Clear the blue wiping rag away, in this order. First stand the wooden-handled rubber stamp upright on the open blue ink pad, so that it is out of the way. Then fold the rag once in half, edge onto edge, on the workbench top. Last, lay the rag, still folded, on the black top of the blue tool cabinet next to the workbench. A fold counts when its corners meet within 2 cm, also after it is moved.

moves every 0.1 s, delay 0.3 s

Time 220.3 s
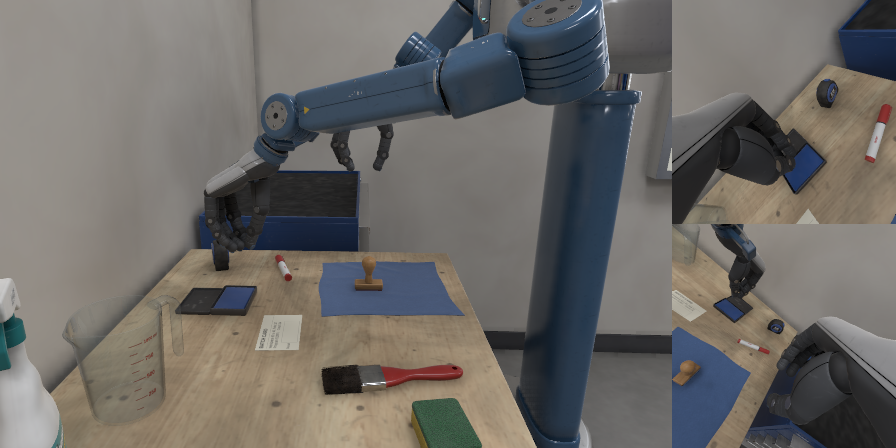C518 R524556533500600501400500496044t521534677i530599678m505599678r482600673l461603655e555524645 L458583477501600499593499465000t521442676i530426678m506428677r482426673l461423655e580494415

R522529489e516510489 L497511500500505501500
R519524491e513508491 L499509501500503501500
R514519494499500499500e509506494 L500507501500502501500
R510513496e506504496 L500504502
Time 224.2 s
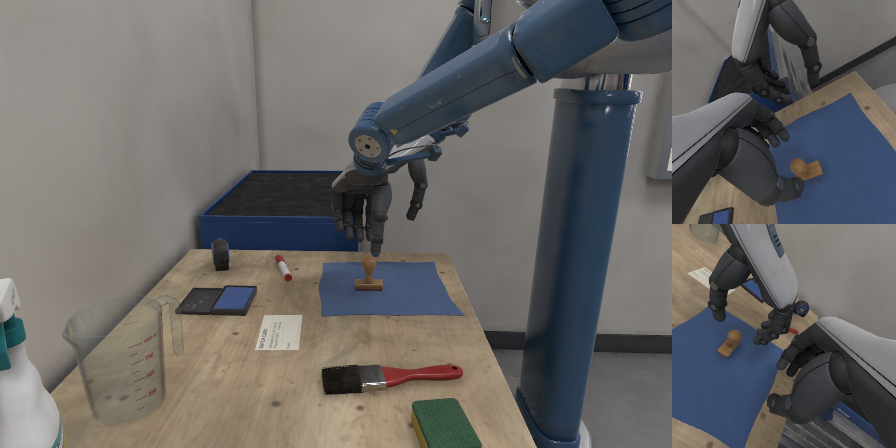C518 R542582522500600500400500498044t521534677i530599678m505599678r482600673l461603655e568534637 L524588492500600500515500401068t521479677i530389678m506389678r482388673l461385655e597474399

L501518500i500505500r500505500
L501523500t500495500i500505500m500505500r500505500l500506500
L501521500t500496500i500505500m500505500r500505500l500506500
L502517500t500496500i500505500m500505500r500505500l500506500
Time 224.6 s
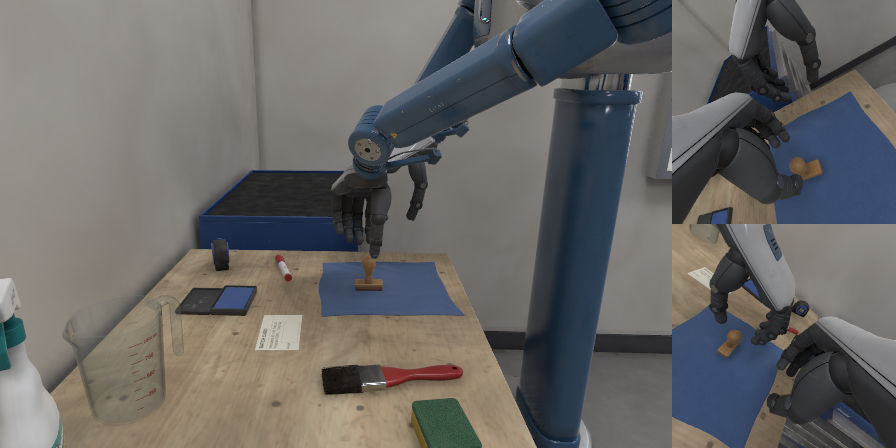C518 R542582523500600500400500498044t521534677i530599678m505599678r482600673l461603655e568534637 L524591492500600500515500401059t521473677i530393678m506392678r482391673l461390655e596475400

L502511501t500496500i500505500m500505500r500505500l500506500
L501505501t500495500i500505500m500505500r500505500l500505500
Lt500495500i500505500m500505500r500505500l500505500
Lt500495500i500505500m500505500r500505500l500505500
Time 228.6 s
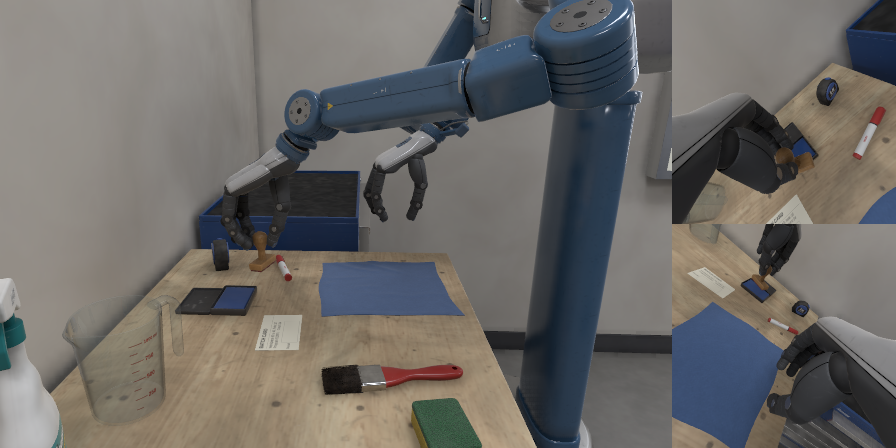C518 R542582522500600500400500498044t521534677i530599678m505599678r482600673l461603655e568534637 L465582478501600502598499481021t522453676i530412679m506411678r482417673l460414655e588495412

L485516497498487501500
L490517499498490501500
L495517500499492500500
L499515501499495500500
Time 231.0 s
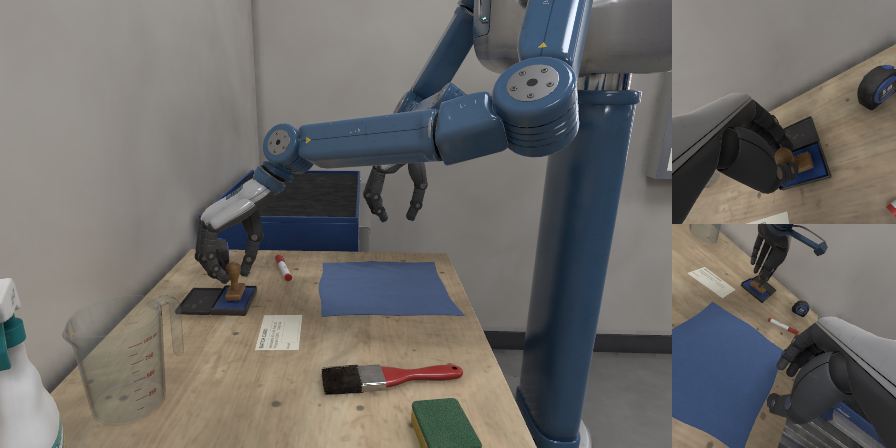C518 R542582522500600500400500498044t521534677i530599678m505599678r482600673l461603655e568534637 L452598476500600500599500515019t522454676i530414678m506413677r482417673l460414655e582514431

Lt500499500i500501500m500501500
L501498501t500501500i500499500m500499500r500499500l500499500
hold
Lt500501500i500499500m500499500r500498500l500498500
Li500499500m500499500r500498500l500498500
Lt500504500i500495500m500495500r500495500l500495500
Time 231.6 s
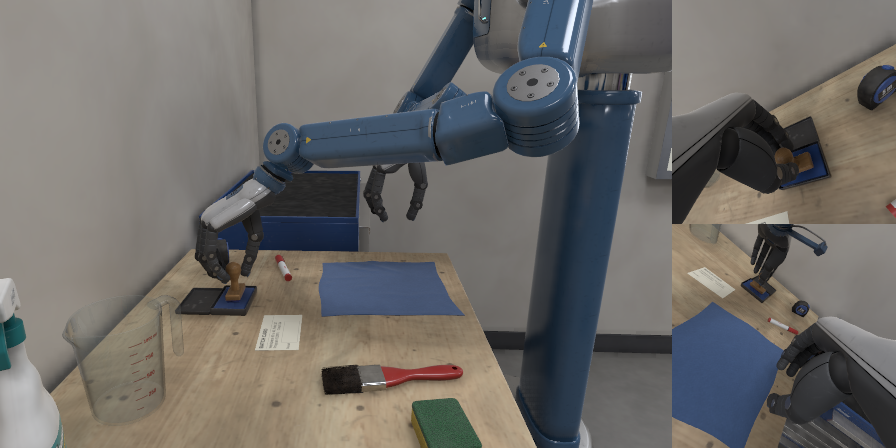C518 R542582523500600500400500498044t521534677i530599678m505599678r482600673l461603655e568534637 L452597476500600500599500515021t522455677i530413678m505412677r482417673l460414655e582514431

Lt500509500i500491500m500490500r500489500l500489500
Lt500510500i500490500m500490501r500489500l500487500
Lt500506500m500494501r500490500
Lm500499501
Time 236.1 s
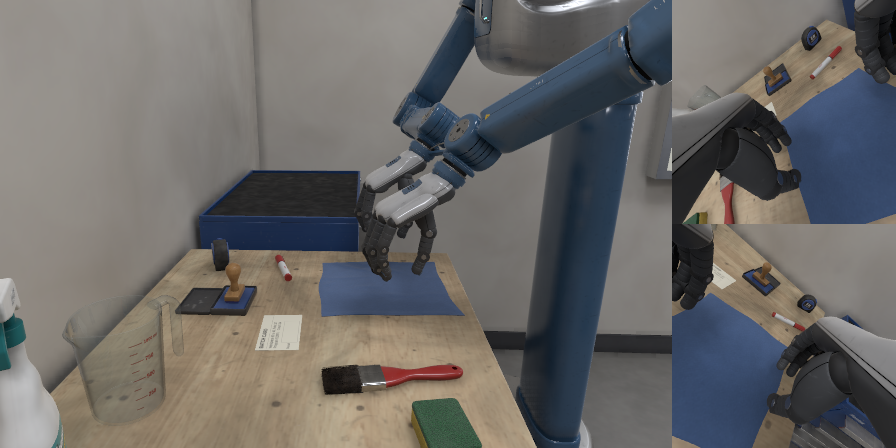C518 R535595522502600501400502497044t521534677i530599678m505599678r482600673l461603655e570534637 L537596469502600500600498502044t522466677i530401678m505401678r482400673l461397655e628474397

R499520501 L500519501
R500514501 L501514501
R501508501 L501507501
R501503501 L502504500
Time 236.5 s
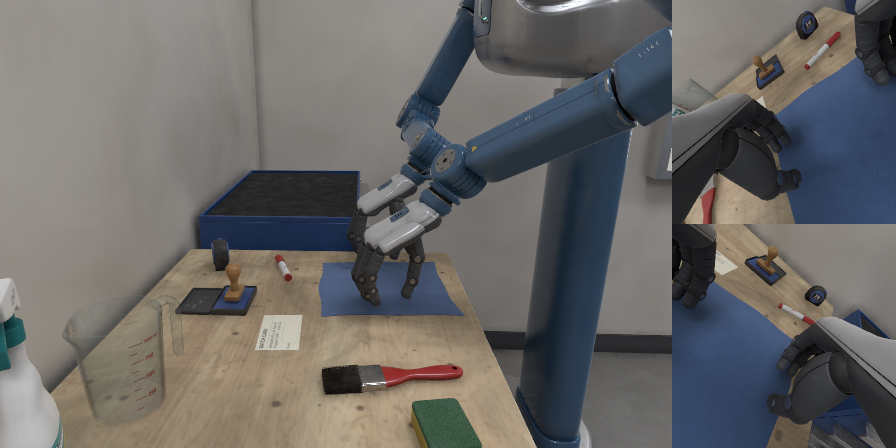C518 R532609523502600501400502497044t521534677i530599678m505599678r482600673l461603655e572536636 L533609469502600500600498502044t522466677i530401678m505401678r482400673l461397655e630487403

L502503500m500498500
R501502501500500499500m501501501 L502502500i499498501
L501501500t499501500m501498500
Ri500501501
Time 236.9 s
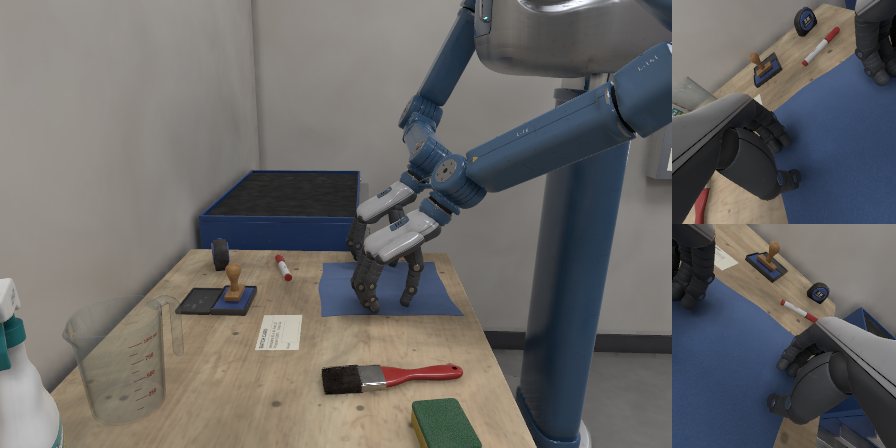C518 R531612523501600500400501497044t521534677i530599678m505598678r482600673l461603655e574536636 L532612469501600500600499503043t522466677i530402678m505402678r482400673l461397655e631490405

Rm500502501
Li500497501
hold
Ri501502501m500503501 Li500496500m499500500
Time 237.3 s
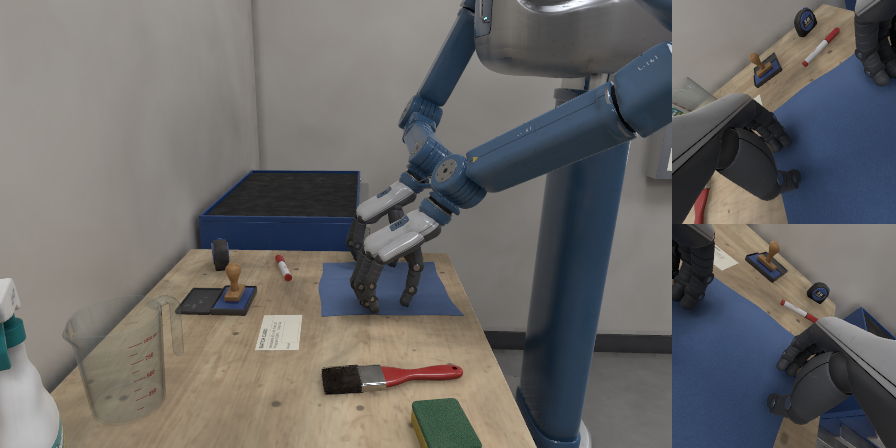C518 R531612523501600500400501498043t521534677i530598678m506598678r482600673l461603655e574537636 L532612470501600501600499502044t521466677i529403678m506400678r482400673l461397655e631490405

R502503501t500504500i501497500m500498500r500497500l500497500 L503501500t500496500i500502500m499502500r500503500l500503500
R504503501t500506500i500495500m500495500r500495500l500495500 L504501500t500494500i500504500m500505500r500505500l500505500
R505503502i500494500r500495500l500495500 L505501500r500505500
R506503502t500505500i500494500m500495500r500495500l500495500 L506501500t500495500i500505500m500505500r500505500l500505500
R506503502t500505500i500494500m500495500r500495500l500495500 L507501500t500495500i500505500m500505500r500505500l500505500
R507503502t500505500i500494500m500495500r500495500l500495500 L506501500t500495500i500505500m500505500r500505500
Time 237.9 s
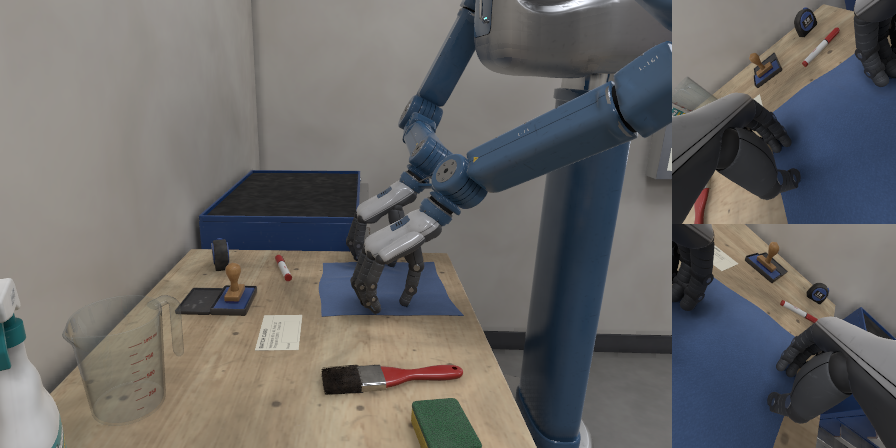C518 R531612522501600500400501498038t521537677i530596678m506597678r482597673l461600655e574537636 L533612470501600500600499502039t521463677i529403678m506402678r482403673l461400655e632490405

R507503502t500504500i500494500m500495500r500495500l500495500 L506501501t500496500i500505500m500505500r500505500l500504500
R506503502t500505500i500494500m500495500r500495500l500495500 L506501501t500495500i500505500m500505500r500505500l500504500
R505503502t500505500i500494500m500495500r500495500l500495500 L506501501t500495500i500505500m500505500r500505500l500504500
R505503502t500505500i500494500m500495500r500495500l500495500 L505501500t500495500i500505500m500505500r500505500l500504500
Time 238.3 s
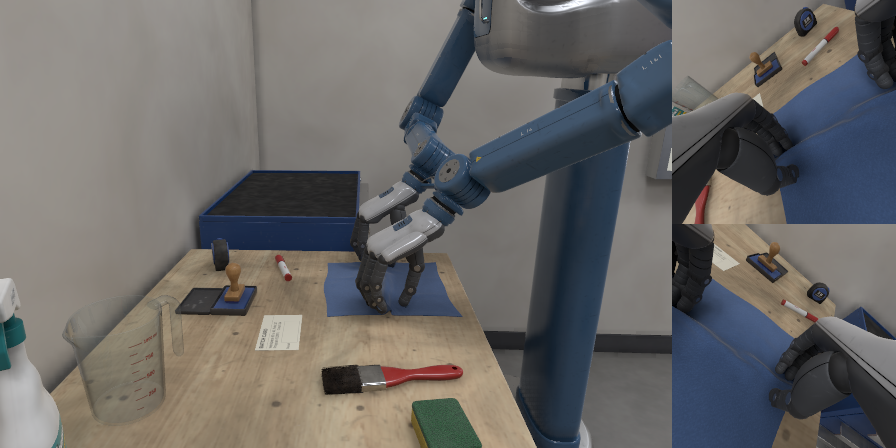C518 R533612522501600500400501498025t522543677i530590678m506590678r482590673l461594655e575537636 L534612469501600500600499503027t521457677i529409678m506409678r482410673l461406655e633490405

R506503502t500505500i500494500m500495500r500495500l500495500 L505501500t500495500i500505500m500505500r500505500l500504500
R506503502t500505500i500494500m500495500r500495500l500495500 L506501500t500495500i500505500m500505500r500505500l500504500
R506503502t500505500i500494500m500495500r500495500l500495500 L506501501t500495500i500505500m500505500r500505500l500504500
R506503502t499505500i500493500m500495500r500495500l500495500 L506501501t500495500i500505500m500505500r500505500l500504500
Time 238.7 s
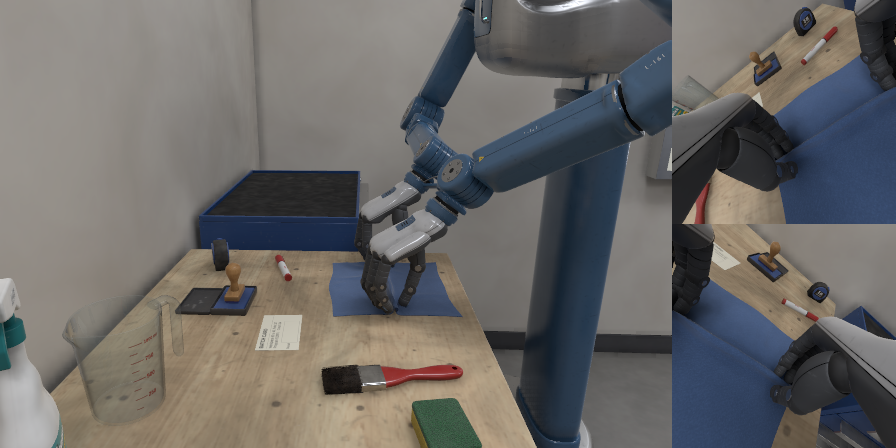C518 R534612522501600500400501498013t522549677i530583678m506584678r482584673l461588655e575537636 L535612470501600500600499503015t521451677i529415678m506415678r482416673l461411655e633489405

R506503502t499505500i500493500m500495500r500495500l500495500 L506501501t500495500i500505500m500505500r500505500l500504500
R506503502t500506500i500496499m500495500r500495500l500495500 L505501500t500495500i500505500m500505500r500505500l500504500
R506503502t500507499i500498499m500495500r500495500l500495500 L505501501t500495500i500506500m500505500r500505500l500504500
Rt500504499i500496499m500499500r500495500l500495500 Lt500494499i500501499m500506499r500505500l500504500
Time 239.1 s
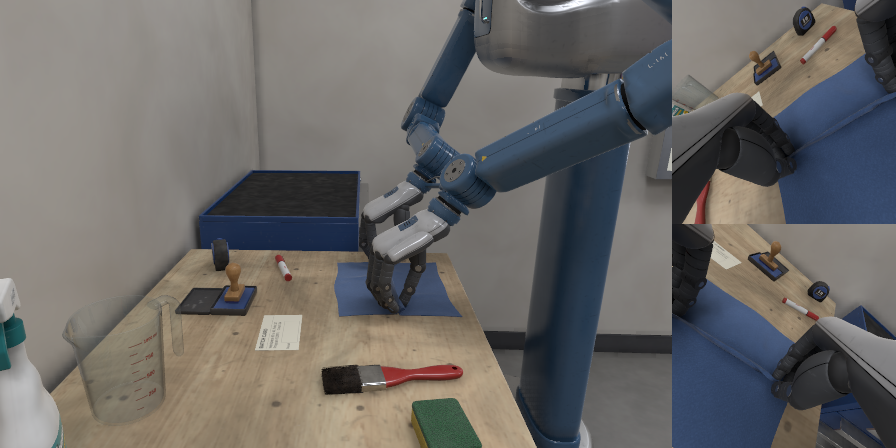C518 R535612522501600500400501498000t522555677i530576679m506577678r482578673l461581655e576538636 L537612470501600500600499503002t522445677i529421678m506421678r482422673l461416655e634489405

Rt501512496i499491497m500497498 Li500505498m500502499l500505500
Rt502518494i499487496m500496498 L503502500t500487496i500509497m500503498l500506500
Rt502522492i498485494m500495497 Lt501481493i499513496m500504497
R502502502 Lt501478492i499514495m500506497
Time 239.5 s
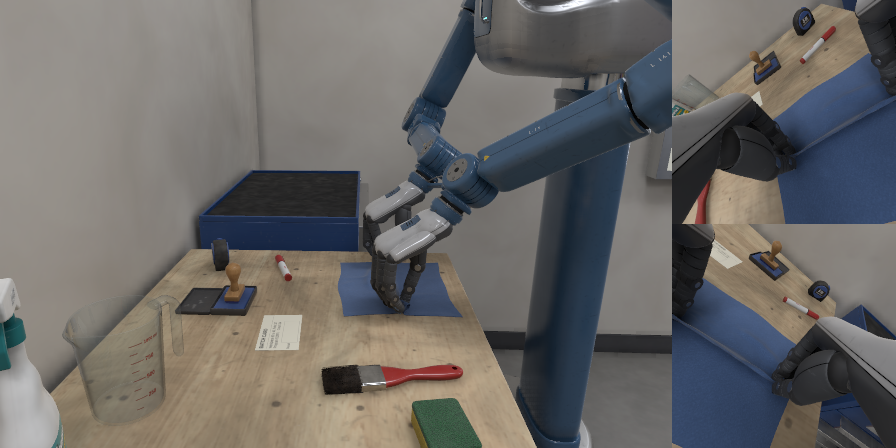C518 R537612522501600500400501497000t521556678i530574679m506573679r482571673l460575655e576538637 L538612470501600500600499503000t522443678i530423679m506427678r482429673l461421655e635488405

R502495502i498486495 L503495501m501505498
R503486502e495497500 L503486501
R503475502e492496501 L503474501
R503466501e492496500 L504466501
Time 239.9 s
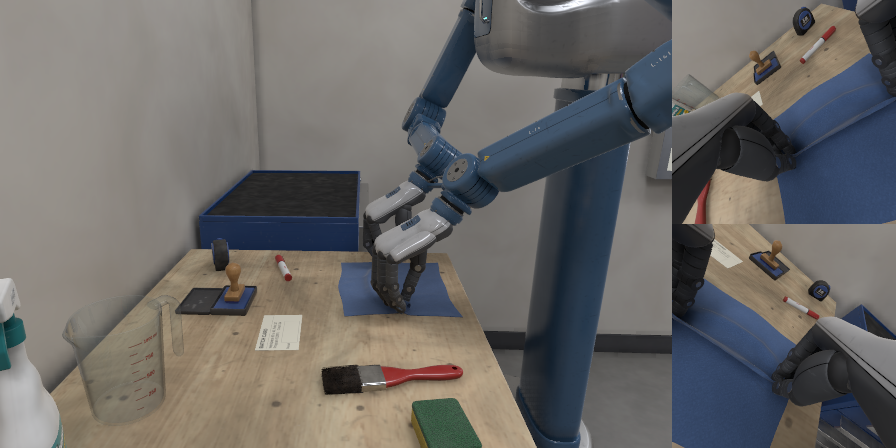C518 R537612522502600500400502497000t521557678i530573679m506572677r482570673l460573655e577538637 L538612469501600500600499503000t522442678i530423679m505428677r482430673l461427655e635488405

R505459502e492496499 L505459501
R506454501e491495497 L507454501
R509455501e492496495 L509454501
R511459501e494497494 L511458501
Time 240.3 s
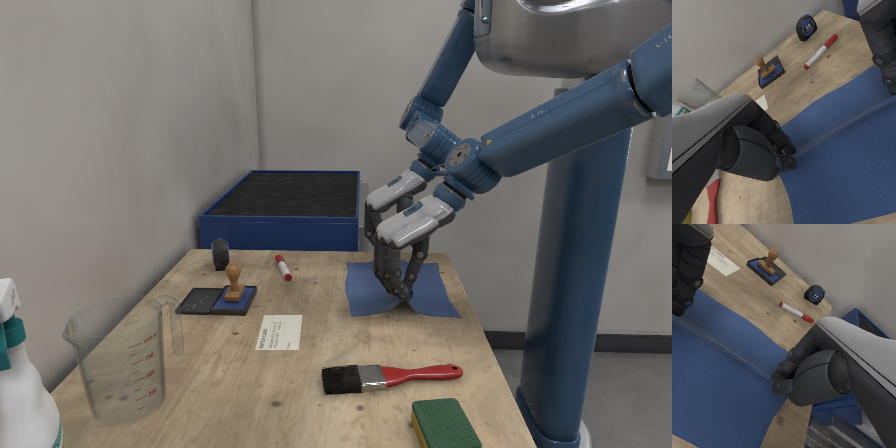C518 R538603523502600500400502497000t521557677i530573679m506572677r482570673l460573655e574537638 L539603469501600500600499503000t522442678i530423679m506428678r482430673l461427655e633481401

R511465501e495498493 L511464502e473452486
R510470501e495497492 L510470502
R509477501 L508477501
R507482501 L507482501
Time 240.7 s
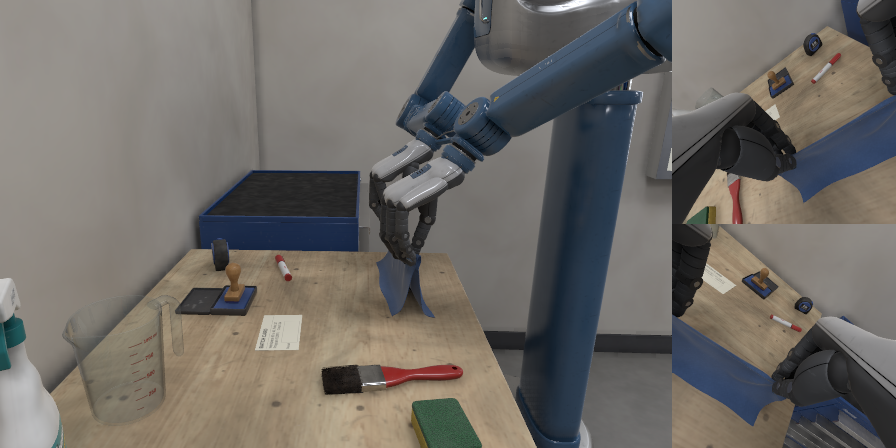C518 R541585523502600499400501497000t521557677i530573679m506572677r482570673l460573655e572536638 L542585469501600501600499503000t522442678i530423679m506428678r482430673l461427655e627462393

R504490501 L505489502
hold
R502499501
hold
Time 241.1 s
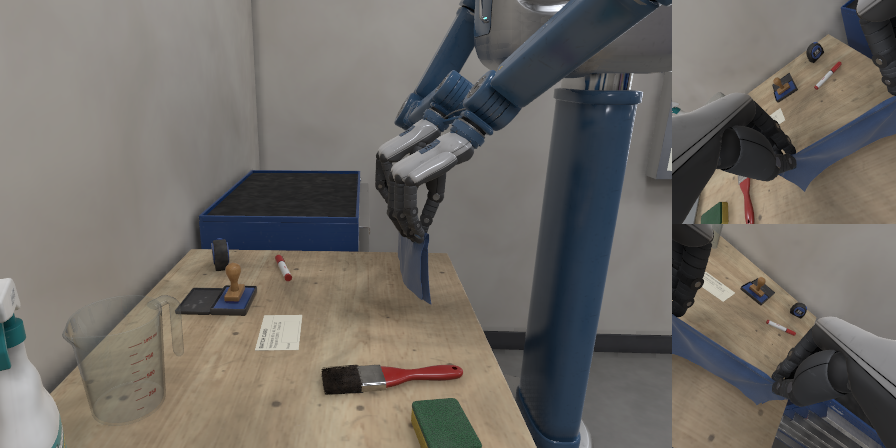C518 R544575523502600500400502497000t521557677i530573679m506572677r482570673l460573655e571535636 L545575470501600500600499503000t522442678i530423679m506428678r482430673l461427655e616446390

hold
L501498501
R500501501 L500500501
R497507501 L497507500
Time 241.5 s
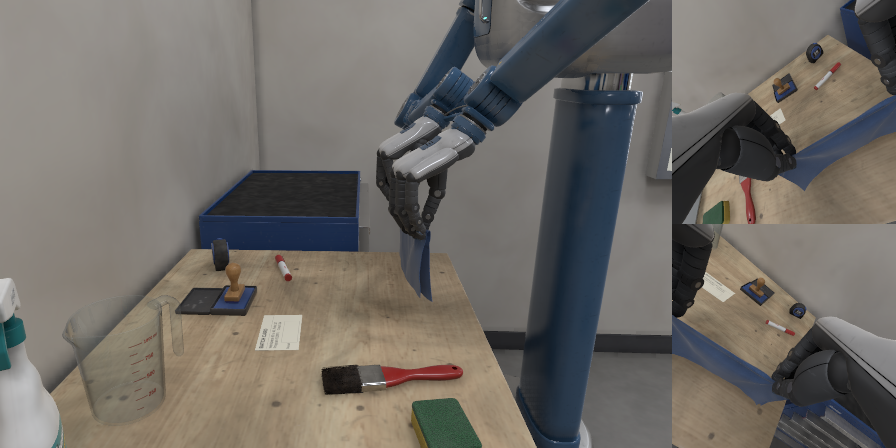C518 R544574523502600500400502497000t521557677i530573679m506572677r482570673l460573655e571535636 L546574470501600500600499503000t522442678i530423679m506428678r482430673l461427655e614444390

R493515501 L493515500
R488523501 L488522500
R483527501e497498503 L484526500
R478528501e494497502 L478528500
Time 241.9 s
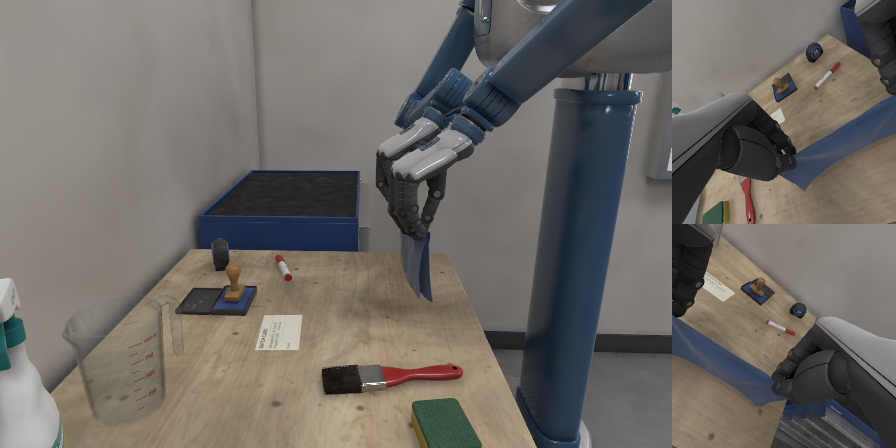C518 R544576523502600500400502497000t521557677i530573679m506572677r482570673l460573655e571535636 L545575470502600500600498503000t522442678i530423679m506428678r482430673l461427655e616447390

R473528501e493497501 L473527500
R471527501e494497499 L470526500
R470526501e494496498 L470525500
R470525500e494496496 L471524500500500501500
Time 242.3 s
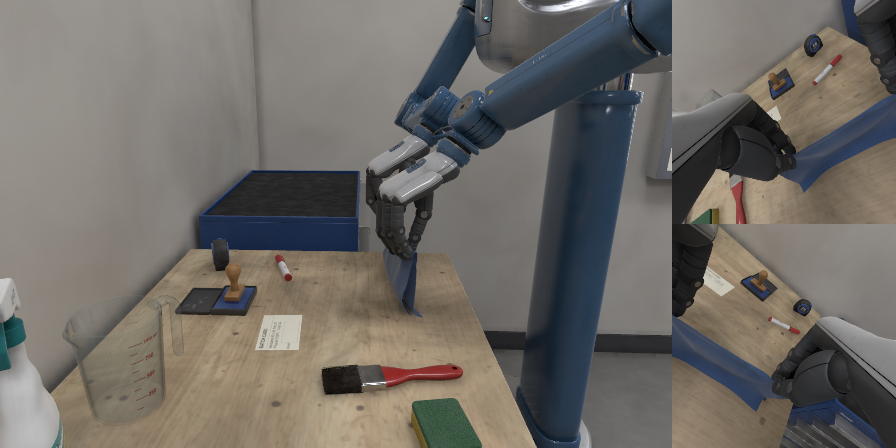C518 R537586522502600501400502497000t521557677i530573679m506572677r482570673l460573655e570535637 L538586469502600500600498503000t522442678i530423679m506428678r482430673l461427655e627466394

R471524500e493496495 L471524500
R471522500 L471522499
R472521500 L473521499
R476518500 L476518499
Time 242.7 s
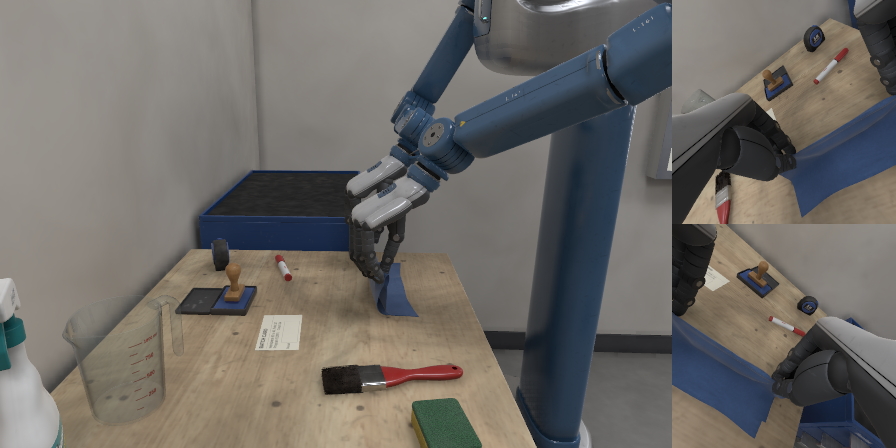C518 R524598522503600501400503497000t521557677i530573679m506572677r482570673l460573655e568533636 L525597469502600500600498502000t522442678i530423679m506428678r482430673l461427655e625482401

R480515501 L480514500
R485511501 L485510500
R490507501 L490506500
R496502501 L496502500
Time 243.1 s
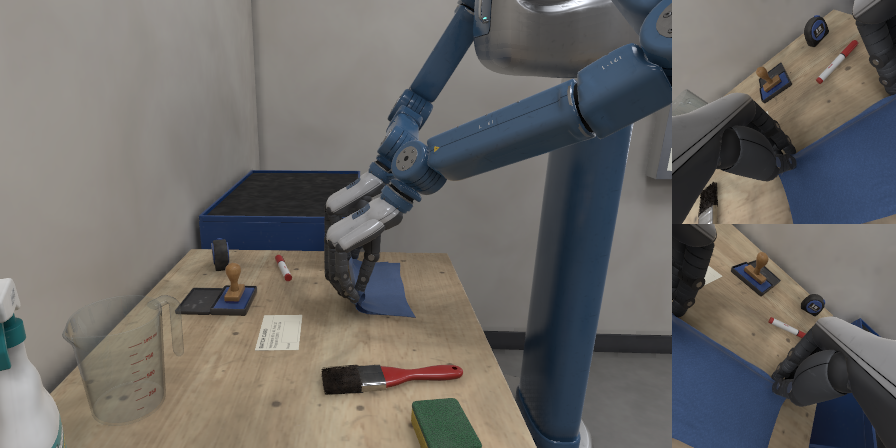C518 R512607522503600501400503497000t521557677i530573679m506572677r482570673l460573655e565532634 L513607469502600500600498502000t522442678i530423679m506428678r482430673l461427655e621494407

R499500501 L500500501
Re496498498
hold
hold
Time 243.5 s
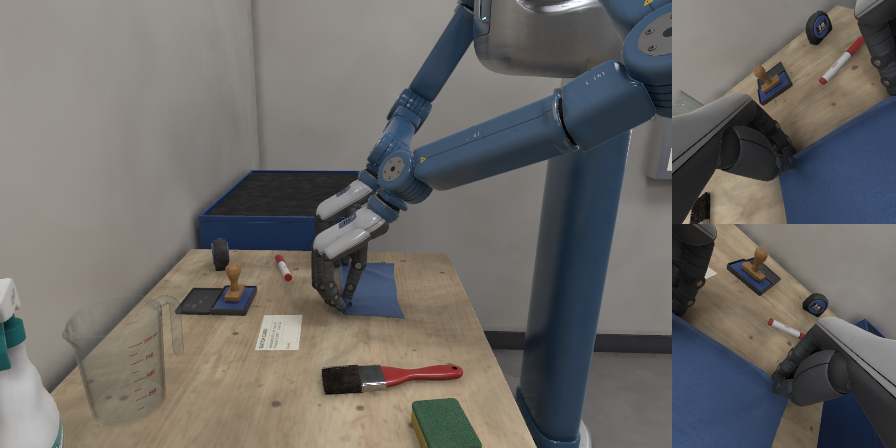C518 R507611522502600500400502497000t521557677i530573679m506572677r482570673l460573655e565531632 L508610469502600500600498502000t522442678i530423679m506428678r482430673l461427655e618498409

Ri499487495r500501500 Lt501479493r500499500
Rt502512496i499495498m500503500r499507500l499506501 Lt500489495i499506497m500498499r499493500l499494501
Rt501494498i499503498m500513500r499516501l499516501 Lt499507498i499491499m500488499r499483501l499487501
Rt500481499i500520500m500521501r500522501l500520501 Lt500517499i499483500m500479501r500478501l500477500
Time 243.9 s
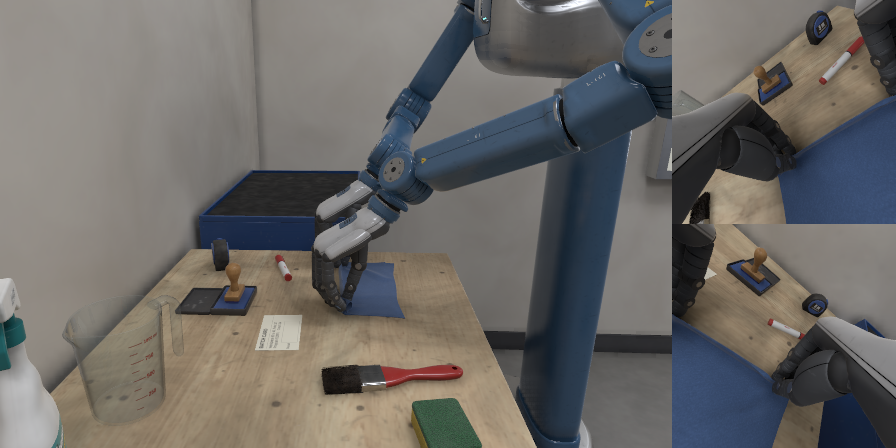C518 R507611522502600500400502498000t521557677i530573679m506572677r482570673l460573655e564531632 L508610469501600500600499502000t522442678i530423679m506428678r482430673l461427655e618498410

Rt501479500i500522500m500515500r501514500l501519499 Lt500523500i500484500m500485500r501486500l501483500
Ri500516500m500512500r501510499l500512499 Lt500516501i500488500m500488501r501490499
Rt500495500i500507499m500506500r500506499l501506499 Lr500494499l501494500
Lt500501500
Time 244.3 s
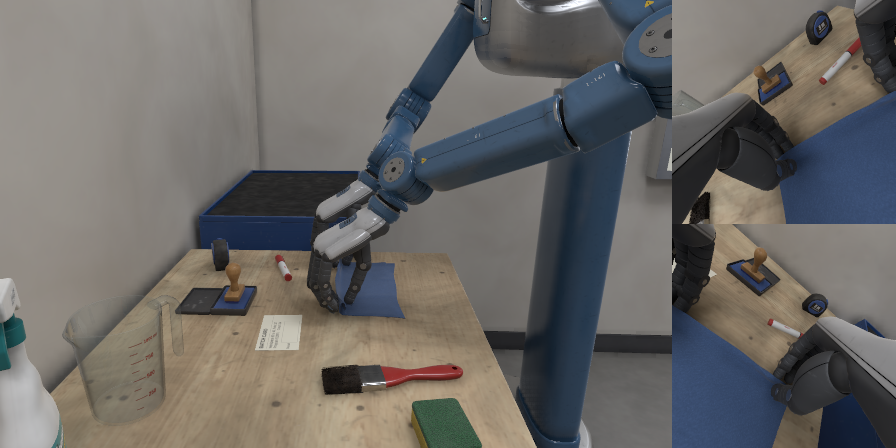C518 R507611522502600500400502498019t521546676i530584678m506588678r482589674l460591656e564531632 L508610469501600500600499502020t522453676i530411678m506412678r482411674l460409656e619498410

Rt500501500i500502500
hold
R501498501
L501498501
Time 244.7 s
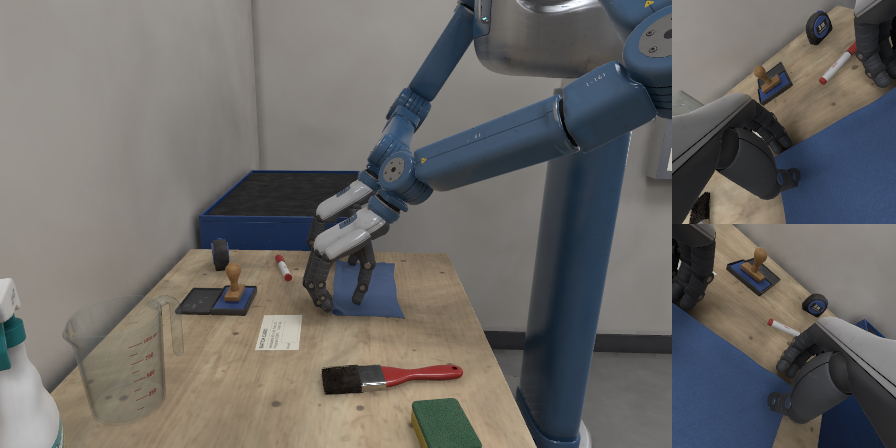C518 R507611522502600500400502498039t521536677i530596678m506596678r482596673l461599655e564531632 L508610469501600500600499502038t522463676i530404678m506404678r482403673l461400655e619498410

R499498501 L500498501
R496497501 L497496501
R493494501 L493493501
R489487500 L489487500
R488481500 L487481500
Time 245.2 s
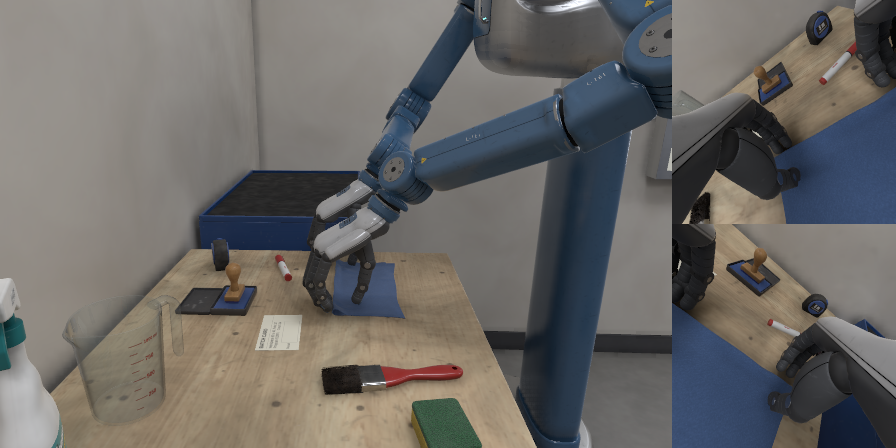C518 R507611522502600500400502498038t521537677i530596678m506596678r482597673l461599655e564531632 L508610469501600500600499502038t522463676i530404678m506404678r482403673l461400655e618498410

R494473501 L494473501
R503469502e491494503 L503468501
R512470502e493495504 L512470501
R517476502 L517476501
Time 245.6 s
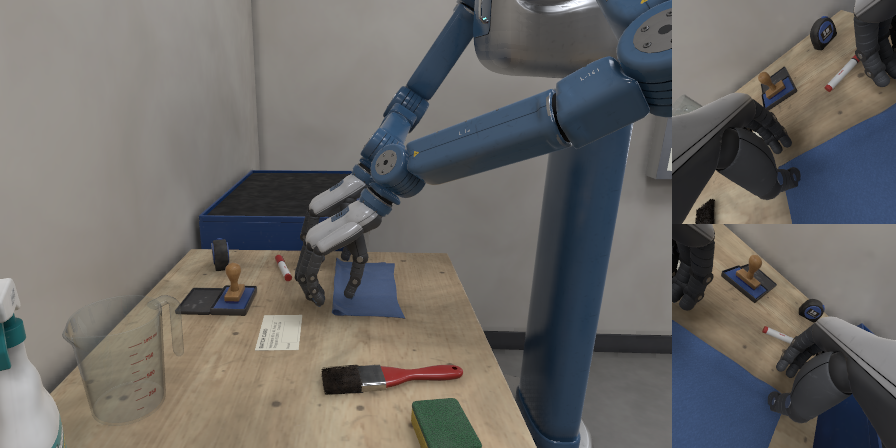C518 R502606522502600500400502498038t521537677i530596678m506596678r482597673l461599655e561530632 L503606469501600500600499503038t522463676i530404678m506404678r482403673l461400655e616497409

R517483502 L518483502
R514487501 L514488502
R508493501 L508494501
hold
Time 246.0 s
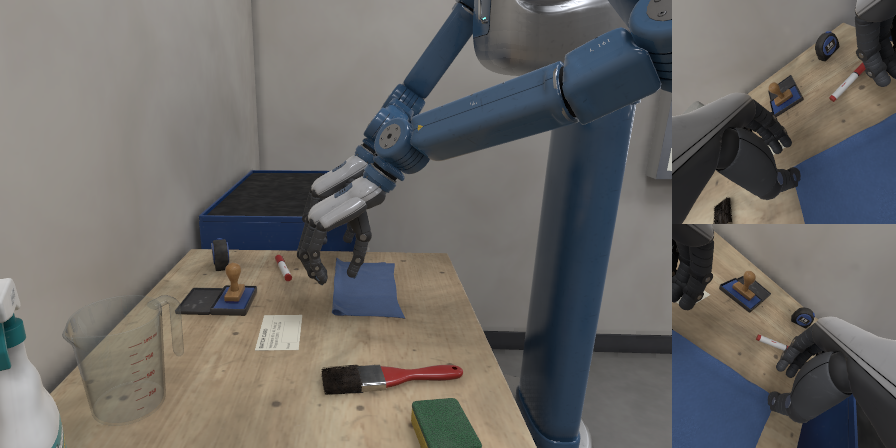C518 R505595522501600500400501498038t521537677i530596678m506596678r482597673l461599655e560528635 L507594469501600500600499503038t522463676i530404678m506404678r482403673l461400655e617489404

hold
hold
R501500501 L501500501
R500509501500501500500 L499509499500501500500
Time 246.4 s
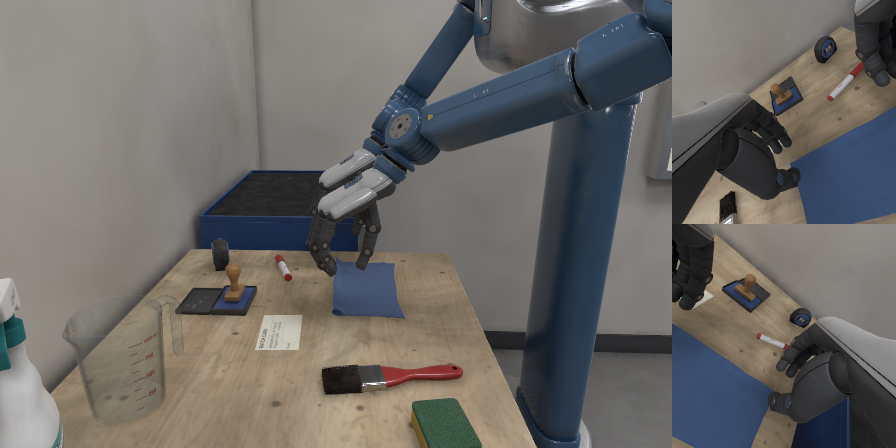C518 R509592522502600500400502498038t521537677i530596678m506596678r482597673l461599655e560529635 L510591469501600500600499503038t522463676i530404678m506404678r482403673l461400655e618485402

R499520502500502500500 L495520497500503500500
R498528502500503499500 L492527496500503500500
R497530502500503500500 L492529495500503501500
R497528502500502500500 L494527497
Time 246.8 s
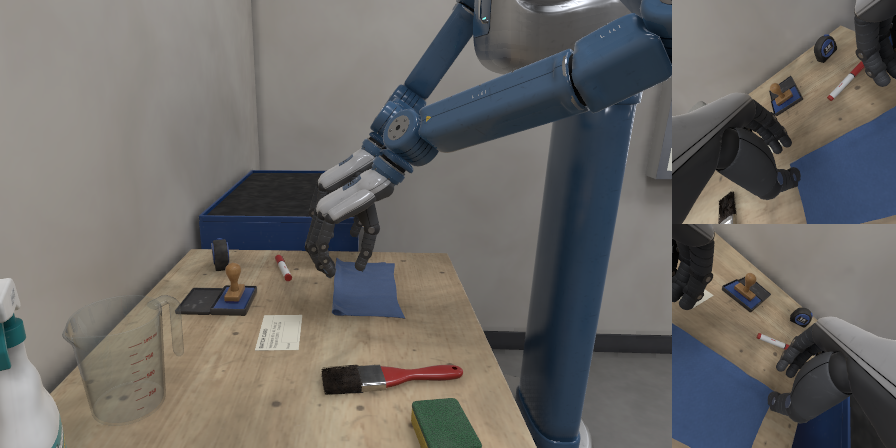C518 R509593522502600500400502498038t521537677i530596678m506596678r482597673l461600655e561529635 L509593469501600500600499502038t522463676i530404678m506404678r482403673l461400655e618486402

R499524503 L497524498500501501500
R500518502499501501500 L499518500
R502514501 L501513501
R502508501 L501508502
